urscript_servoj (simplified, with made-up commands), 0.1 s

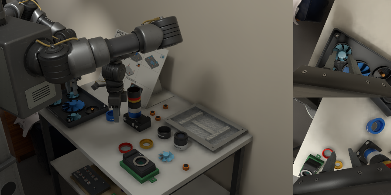R joints 98 31 -123 138 -65 -16 66, 349 -231 110, 0 0 -100, 82 57 0, 40. L joints 90 23 -122 103 -59 -7 -9, 478 190 39, 0 0 -100, 6 -100 0, 35. Torso joints 780. Base. Camera -580 -1102 929, 69 53 -50, 60 -80 -3
right: servoj([1.7105, 0.5454, -2.1384, 2.4062, -1.1348, -0.2732, 1.1560])
right: rq_move(163)
left: servoj([1.5711, 0.3961, -2.1328, 1.7921, -1.0221, -0.1185, -0.1485])
left: rq_move(173)
set_torso([0.780])
set_base([0.000, 0.000, 0.0000])

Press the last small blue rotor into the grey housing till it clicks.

right: servoj([1.7281, 0.8017, -2.1735, 2.3949, -1.1459, -0.2736, 0.8918])
left: servoj([1.6654, 0.4657, -2.1052, 1.8806, -1.0773, -0.0651, -0.1357])
set_base([0.000, 0.000, 0.0002])
